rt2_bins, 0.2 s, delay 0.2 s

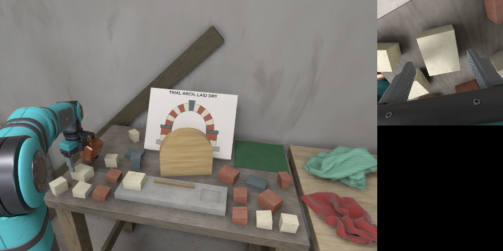R 594 102 72, 0 0 -100, 89 -45 0, 76. Base. Camera -253 -265 696, 88 -7 -48, -7 -100 2

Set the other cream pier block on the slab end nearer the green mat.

0 128 128 114 128 128 128 79 128 128 128
